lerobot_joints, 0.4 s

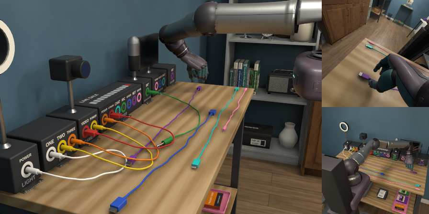R joints 4 92 -73 46 42 90 139, 525 -361 852, 2 -29 -96, -100 -4 0, 15, tips 15 25 125, 15 68 126, 7 43 74, -10 40 66, -22 39 59. Torso joints 728. Base. Camera 184 998 1196, 33 -89 -32, -94 -35 0
{"j1.pos": 3.9, "j2.pos": 92.3, "j3.pos": -73.5, "j4.pos": 45.9, "j5.pos": 42.2, "j6.pos": 90.3, "j7.pos": 139.0, "grip.pos": 16, "thumb_x.pos": 15.2, "thumb_y.pos": 25.5, "thumb_z.pos": 124.6, "index_x.pos": 15.0, "index_y.pos": 68.1, "index_z.pos": 125.7, "middle_x.pos": 6.6, "middle_y.pos": 43.4, "middle_z.pos": 74.0, "ring_x.pos": -9.8, "ring_y.pos": 39.9, "ring_z.pos": 66.3, "little_x.pos": -21.6, "little_y.pos": 39.4, "little_z.pos": 59.4, "t1.pos": 727.9, "forward.pos": 0.0, "left.pos": 0.0, "turn_left.pos": 0.0}

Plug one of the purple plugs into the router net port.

{"j1.pos": 4.7, "j2.pos": 92.7, "j3.pos": -73.2, "j4.pos": 45.0, "j5.pos": 42.4, "j6.pos": 90.4, "j7.pos": 139.5, "grip.pos": 15, "thumb_x.pos": 15.1, "thumb_y.pos": 25.6, "thumb_z.pos": 124.6, "index_x.pos": 14.9, "index_y.pos": 67.8, "index_z.pos": 125.7, "middle_x.pos": 6.6, "middle_y.pos": 43.5, "middle_z.pos": 74.2, "ring_x.pos": -9.8, "ring_y.pos": 39.9, "ring_z.pos": 66.3, "little_x.pos": -21.4, "little_y.pos": 39.4, "little_z.pos": 59.6, "t1.pos": 727.8, "forward.pos": 0.2, "left.pos": 0.0, "turn_left.pos": 0.0}
